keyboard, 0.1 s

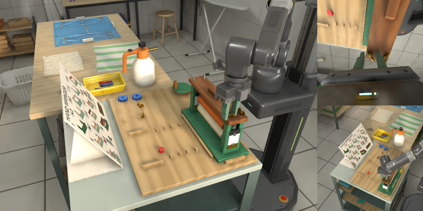R 224 535 715, 0 100 0, 83 0 56, 32. Base. Camera 741, -1 57 82, 100 2 0

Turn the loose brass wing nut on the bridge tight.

> x28
